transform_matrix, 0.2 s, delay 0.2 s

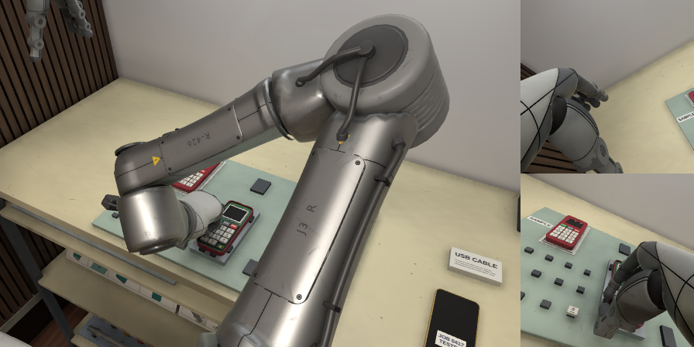R 473 -29 46, 16 19 -97, 96 -26 11, 0, tips 18 38 122, 19 63 124, 6 47 80, -11 43 71. L 595 263 323, 0 0 -100, -100 0 0, 104, tips 9 10 133, 25 -112 135, 7 -113 135, -11 -113 131. Camera 25 -299 628, 73 23 -65, 32 -95 2
right matrix: 0.231 0.960 0.159 0.473 0.947 -0.259 0.189 -0.029 0.222 0.107 -0.969 0.046; gripper: 0.000; thumb: 0.018 0.038 0.122; index: 0.019 0.063 0.124; middle: 0.006 0.047 0.080; ring: -0.011 0.043 0.071
left matrix: 0.000 -1.000 -0.002 0.595 -1.000 0.000 0.000 0.263 0.000 0.002 -1.000 0.323; gripper: 0.104; thumb: 0.009 0.010 0.133; index: 0.025 -0.112 0.135; middle: 0.007 -0.113 0.135; ring: -0.011 -0.113 0.131

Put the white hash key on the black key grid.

right matrix: 0.228 0.959 0.170 0.467 0.948 -0.258 0.185 0.005 0.221 0.119 -0.968 0.036; gripper: 0.001; thumb: 0.018 0.039 0.122
